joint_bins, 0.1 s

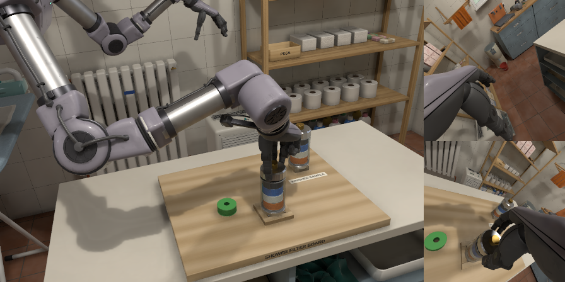R joints 12 28 96 55 -82 -45, 504 -354 154, 0 -2 -100, 64 77 -1, 58, tips 15 10 124, 24 83 125, 5 83 125, -11 40 66, -27 38 59. L joints 29 27 96 26 -87 3, 592 424 295, 0 0 -100, -100 0 0, 96, tips 15 12 123, 26 -105 124, 5 -106 125, -16 -106 122, -40 -102 103. Torso joints 793. Base. Camera 212 -986 593, 21 86 -47, 96 -28 -8

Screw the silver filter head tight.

145 123 107 132 101 87 154 128 128 128 128 128 128 128 128 128 128 128 128 128 128 128 128 128 128 128 128 128 255 128 128 128 128 128 128 128 128 128 128 128 128 128 128 128 128 128 128 128
